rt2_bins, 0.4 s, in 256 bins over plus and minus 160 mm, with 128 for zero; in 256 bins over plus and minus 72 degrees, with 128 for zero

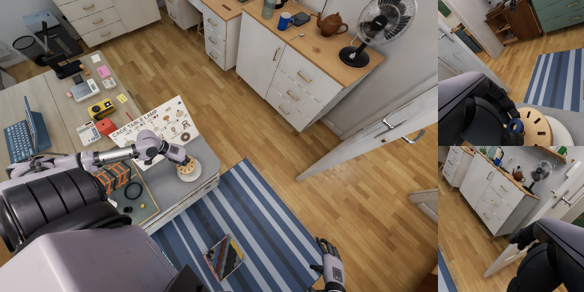R 388 -375 157, 21 12 -97, 91 34 24, 96, tips 15 -12 123, 26 106 124, 5 106 125, -16 106 122, -40 102 103. L 244 353 201, -3 -1 -100, -58 81 1, 19, tips 14 -29 124, 22 -63 125, 5 -63 125, -12 -43 56, -28 -40 51. Base. Head 44 67. Camera 202 40 1008, 28 27 -92, 69 -72 0

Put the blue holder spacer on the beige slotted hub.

0 128 128 128 128 128 128 0 128 128 128 128 128 128 128 128 128 128 128 128 128 128 128 137 128 114 129 126 132 244 128 128 128 128 128 128 128 128 128 128 128 128 128 128 128 128 128 128 128 128
